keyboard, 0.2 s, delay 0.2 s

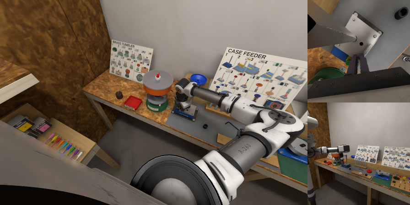R 192 611 457, 18 98 7, 37 0 -93, 9. Base. Camera 671, 0 77 64, 100 0 0

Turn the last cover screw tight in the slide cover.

> a1 f1 w1 q23 z4
